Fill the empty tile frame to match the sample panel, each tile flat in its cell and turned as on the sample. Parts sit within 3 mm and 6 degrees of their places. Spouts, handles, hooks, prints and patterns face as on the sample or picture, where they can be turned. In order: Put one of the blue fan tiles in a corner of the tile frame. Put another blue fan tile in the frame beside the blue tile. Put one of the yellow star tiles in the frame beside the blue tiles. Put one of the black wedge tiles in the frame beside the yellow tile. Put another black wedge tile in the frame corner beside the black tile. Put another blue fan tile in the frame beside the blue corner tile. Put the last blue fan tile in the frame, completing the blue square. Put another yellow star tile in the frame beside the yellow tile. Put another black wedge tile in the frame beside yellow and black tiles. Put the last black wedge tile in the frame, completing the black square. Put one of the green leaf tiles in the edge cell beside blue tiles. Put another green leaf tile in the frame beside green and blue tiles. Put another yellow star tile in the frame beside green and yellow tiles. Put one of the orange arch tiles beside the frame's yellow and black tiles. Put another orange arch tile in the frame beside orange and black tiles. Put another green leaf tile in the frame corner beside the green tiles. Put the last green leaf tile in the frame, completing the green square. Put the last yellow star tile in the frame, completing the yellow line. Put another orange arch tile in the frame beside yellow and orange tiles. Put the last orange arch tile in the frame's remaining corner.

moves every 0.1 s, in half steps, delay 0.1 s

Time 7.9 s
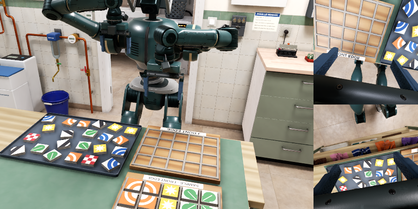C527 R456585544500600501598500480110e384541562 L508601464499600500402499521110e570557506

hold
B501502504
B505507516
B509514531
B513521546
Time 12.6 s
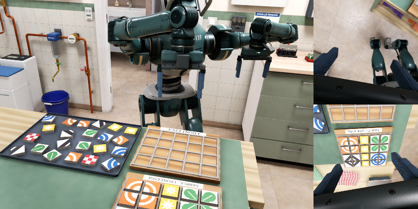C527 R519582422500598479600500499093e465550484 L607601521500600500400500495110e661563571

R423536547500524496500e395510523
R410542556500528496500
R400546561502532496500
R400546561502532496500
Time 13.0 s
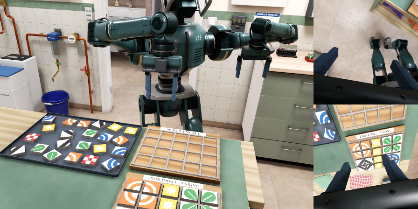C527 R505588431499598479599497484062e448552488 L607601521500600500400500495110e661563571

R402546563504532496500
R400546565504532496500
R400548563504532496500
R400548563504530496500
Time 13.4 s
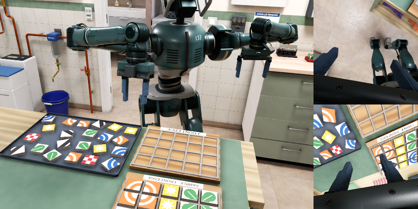C527 R481599446497598481591494458058e421562503 L607601521500600500400500495110e661563571

R400548563504532496500
R398546565504532498500
R400546565504532498500
R400546565504532496500
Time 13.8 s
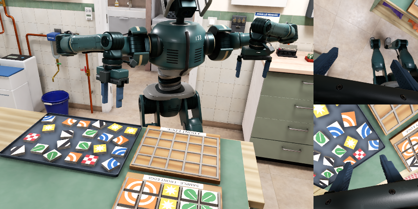C527 R460609459496599483578493438058e407574521 L607601521500600500400500495110e661563571

R400546565504532496500
R400546563504530496500
R400548563506530498500e481556602
R402546565506530498500
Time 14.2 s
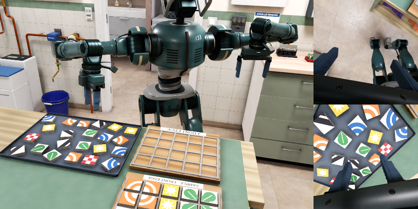C527 R438619473496599486562492422058e400585543 L607601521500600500400500495110e661563571

R402546565506532496500
R400548567506532496500
R402546565506532498500e506514594
R402546565506530498500e511508579
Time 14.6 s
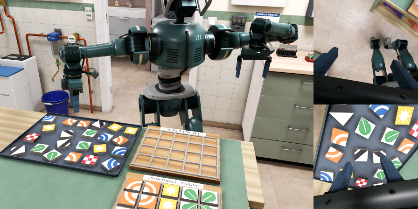C527 R418629486497600491542493409058e400593564 L607601521500600500400500495110e661563571

R400546565506532498500
R402546565506532496500
R404546565506530496500e515510547
R406544562506530498500e515512539
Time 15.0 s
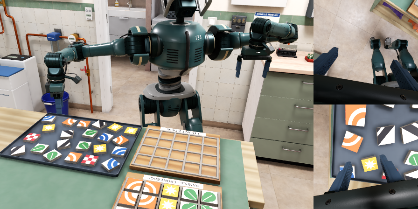C527 R396639500498600496520496402058e404595577 L607601521500600500400500495110e661563571

R418540556506526498500e512510529
R435532544504520498500e507504518
R458520529504514500500e502502506
R479508513
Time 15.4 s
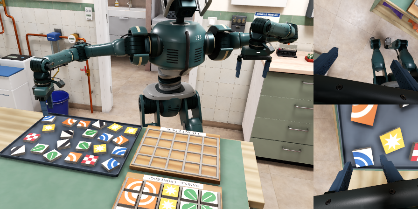C527 R381646509500600499504499400058e405597581 L607601521500600500400500495110e661563571

R492502505500502500500
hold
hold
hold
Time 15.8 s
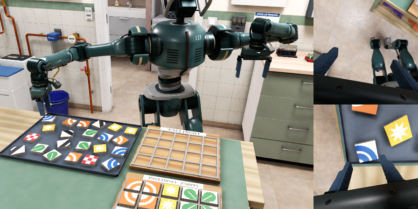C527 R378647511500600500500500400058e405597582 L607601521500600500400500495110e661563571

R504508496
R508518493
R510528493
R508532495
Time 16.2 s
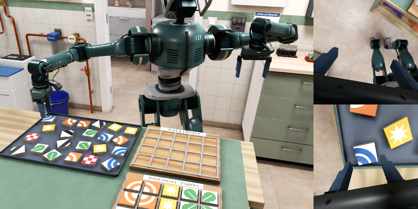C527 R380650510500600500500500400058e405597581 L607601521500600500400500495110e661563571

R506532498
R502528498
R500520500e502510498
R500514500500500502500
